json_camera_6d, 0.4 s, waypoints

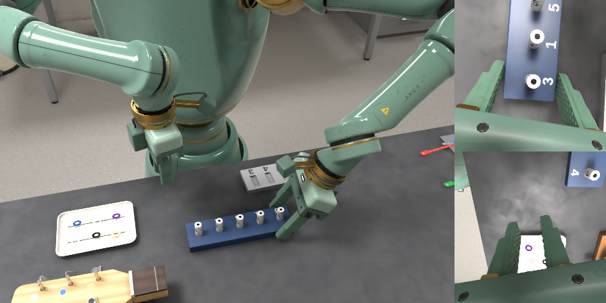R -114 35 774, 0 73 68, 45 61 -66, 24. L 98 123 808, -48 68 56, -10 -68 73, 57. Camera 663, 0 -73 -69
{"right": {"position": [-0.114, 0.035, 0.774], "rotation": [0.895, -0.303, 0.326, 0.445, 0.609, -0.656], "gripper": 0.024}, "left": {"position": [0.098, 0.123, 0.808], "rotation": [-0.873, -0.290, -0.393, -0.103, -0.676, 0.729], "gripper": 0.057}}

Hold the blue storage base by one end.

{"right": {"position": [-0.115, 0.035, 0.774], "rotation": [0.957, 0.195, -0.215, -0.290, 0.652, -0.700], "gripper": 0.024}, "left": {"position": [0.051, 0.118, 0.814], "rotation": [-0.861, -0.438, -0.258, 0.129, -0.679, 0.723], "gripper": 0.049}}
